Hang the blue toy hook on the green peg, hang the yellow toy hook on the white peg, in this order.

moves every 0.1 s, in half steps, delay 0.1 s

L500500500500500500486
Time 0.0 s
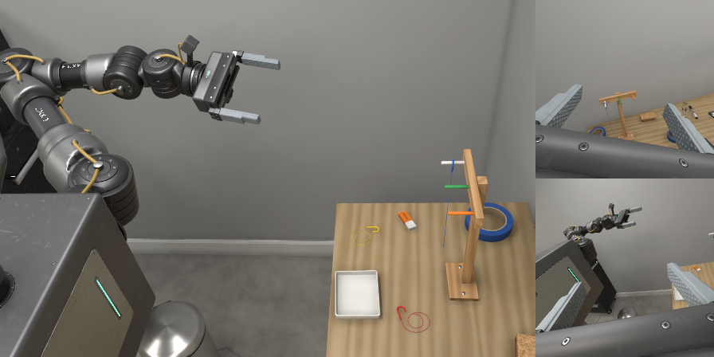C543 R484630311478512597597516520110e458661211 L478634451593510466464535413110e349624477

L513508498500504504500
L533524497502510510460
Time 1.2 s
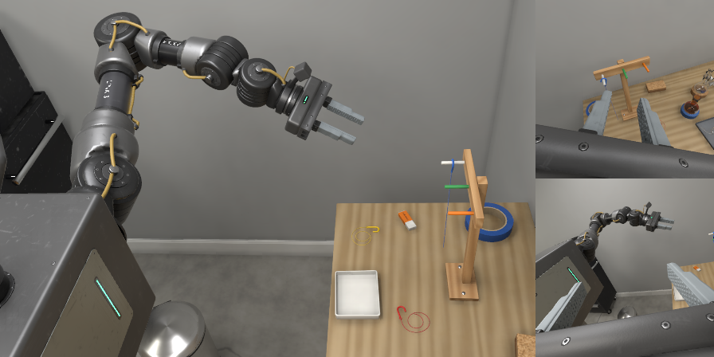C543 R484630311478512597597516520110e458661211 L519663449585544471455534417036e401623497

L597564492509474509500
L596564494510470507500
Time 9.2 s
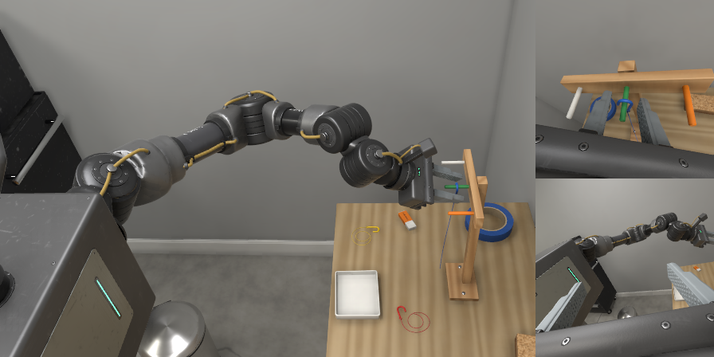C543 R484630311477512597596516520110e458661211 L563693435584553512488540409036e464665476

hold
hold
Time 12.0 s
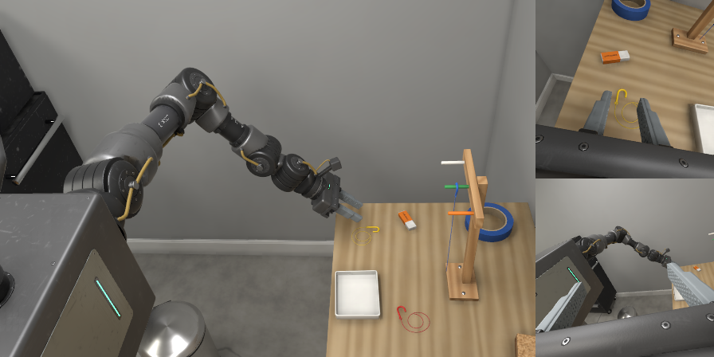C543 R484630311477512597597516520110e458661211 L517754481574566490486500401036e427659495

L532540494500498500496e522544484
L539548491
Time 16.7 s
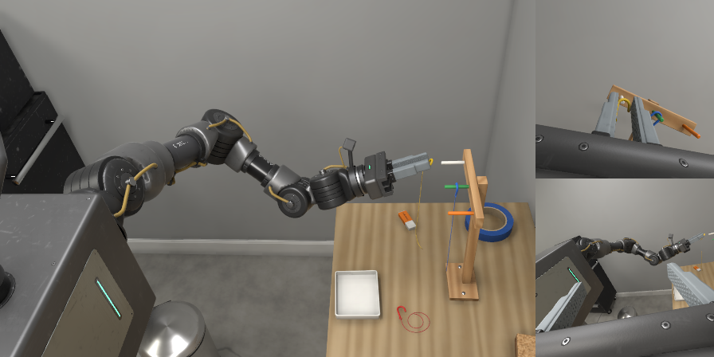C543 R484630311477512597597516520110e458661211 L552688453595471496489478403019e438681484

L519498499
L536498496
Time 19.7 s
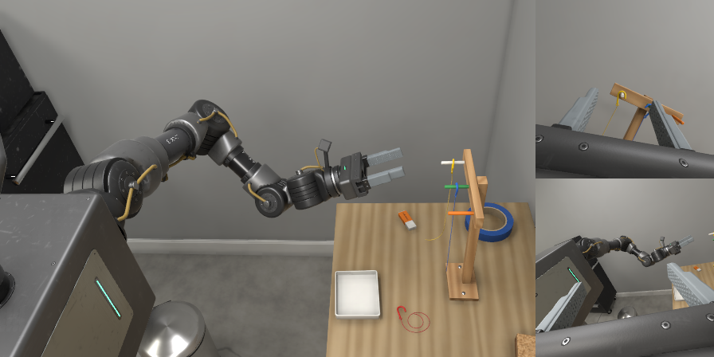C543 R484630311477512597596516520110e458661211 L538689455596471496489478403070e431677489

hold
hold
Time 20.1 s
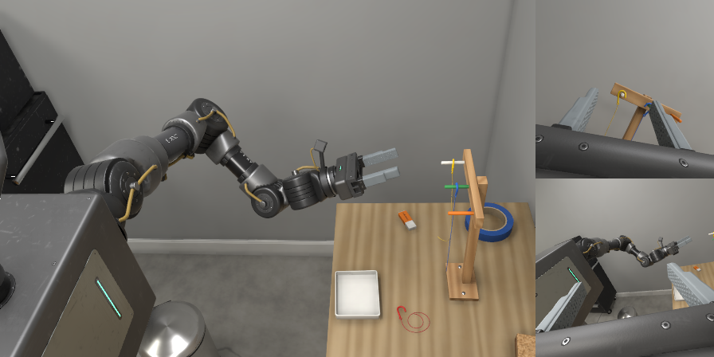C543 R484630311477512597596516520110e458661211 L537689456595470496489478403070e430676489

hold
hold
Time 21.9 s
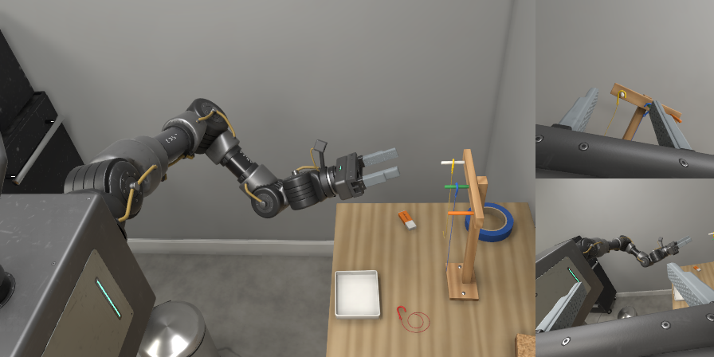C543 R484630311477512597596516520110e458661211 L537689456595470496489478403070e430676489

hold
hold
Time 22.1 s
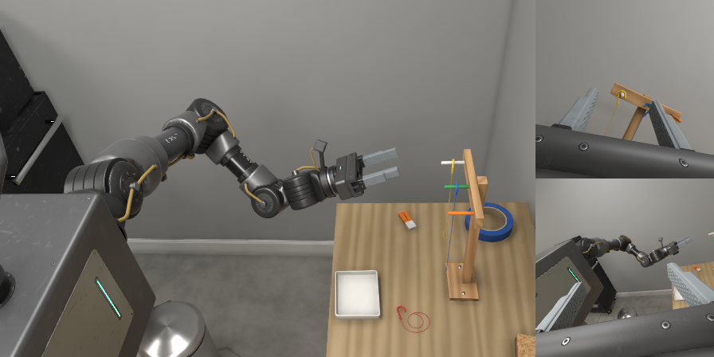C543 R484630311477512597597516520110e458661211 L537689456595470496489478403070e430676489

hold
hold
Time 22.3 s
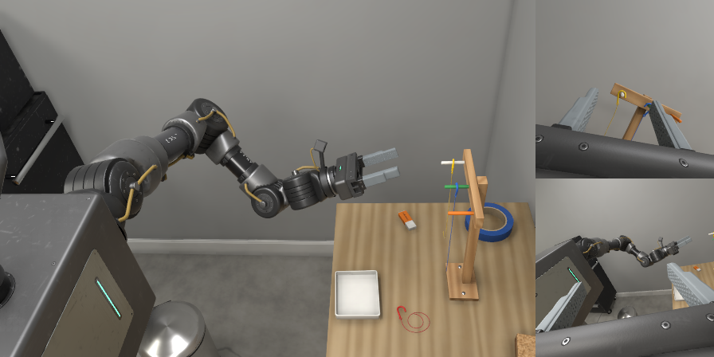C543 R484630311477512597597516520110e458661211 L537689456595470496489478403070e430676489

done
